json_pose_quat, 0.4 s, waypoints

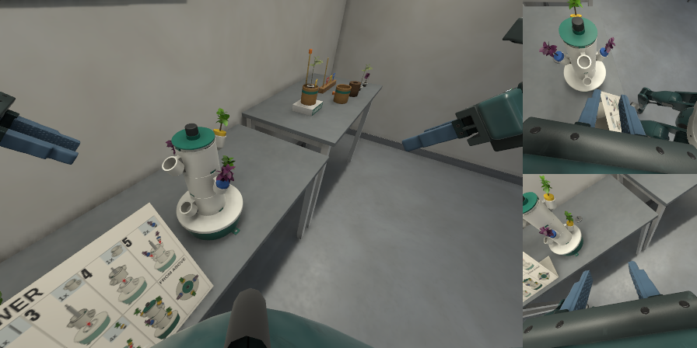R 403 -294 444, 59 32 -74, 47 -88 -1, 58. L 397 290 444, 30 -60 -74, -89 -46 1, 30. Base. Camera 113 -4 627, 75 -4 -66, -5 -100 0
{"right": {"position": [0.403, -0.294, 0.444], "rotation": [0.091, -0.906, -0.224, -0.349], "gripper": 0.058}, "left": {"position": [0.397, 0.290, 0.444], "rotation": [0.190, 0.798, -0.485, 0.303], "gripper": 0.030}, "base": [0.000, 0.000, 0.000]}

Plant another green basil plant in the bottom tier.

{"left": {"position": [0.379, 0.317, 0.440], "rotation": [0.186, 0.805, -0.478, 0.299], "gripper": 0.068}}
